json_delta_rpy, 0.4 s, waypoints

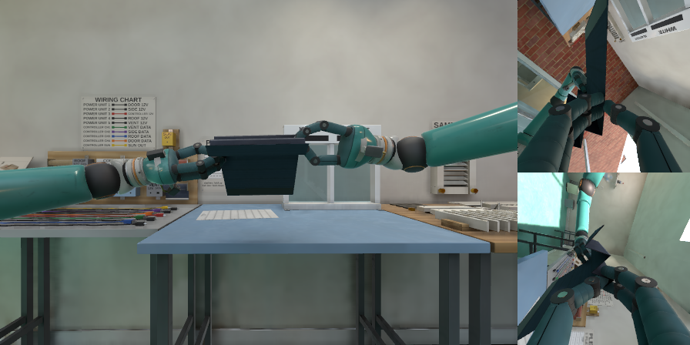R 591 -85 1046, -1 99 12, -27 -12 96, 0, tips 0 -2 144, 12 4 145, -12 3 146. L 626 92 1020, 20 -95 24, 68 31 66, 0, tips 0 7 145, 12 -7 146, -12 -7 147. Base. Head 0 0. Camera 185 0 981, 100 0 0, 0 -100 0

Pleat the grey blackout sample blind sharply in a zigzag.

{"right": {"position": {"x": -3.4, "y": 0.4, "z": 4.2}, "rotation": {"roll": 0.0, "pitch": 1.6, "yaw": 0.2}, "thumb": {"thumb_x": 0.0, "thumb_y": 19.9, "thumb_z": -12.9}, "index": {"index_x": 0.0, "index_y": -13.4, "index_z": -6.5}, "middle": {"middle_x": 0.0, "middle_y": -17.3, "middle_z": -10.0}}, "left": {"position": {"x": 0.2, "y": -0.2, "z": 8.8}, "rotation": {"roll": -0.3, "pitch": -18.8, "yaw": 0.6}, "thumb": {"thumb_x": 0.0, "thumb_y": -33.5, "thumb_z": -23.8}, "index": {"index_x": 0.0, "index_y": 24.0, "index_z": -14.5}, "middle": {"middle_x": 0.0, "middle_y": 27.5, "middle_z": -16.5}}, "base": {"forward": 0.1, "left": 0.0, "turn_left": 0.0}}
